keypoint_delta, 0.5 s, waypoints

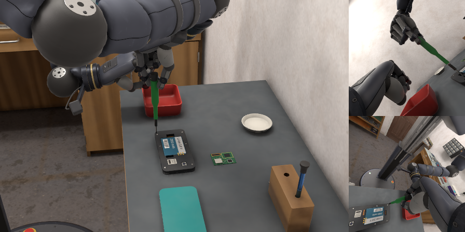R -43 465 825, 0 100 8, -93 -3 37, 3, tips 16 34 124, 16 59 125, 6 45 63, -10 43 56, -22 42 50. L -40 527 938, 85 49 19, -51 86 6, 0, tips 21 -44 80, 18 -48 125, 6 -43 74, -10 -40 67, -22 -39 60. Base. Camera 1489, 0 56 83, 100 1 0

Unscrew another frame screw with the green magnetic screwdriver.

R491500504499499483538499502t502518494i504482492m500500500r500499500l500500500 L499500499t500500499i500500500m500500500r500500500l500500500 B500500500
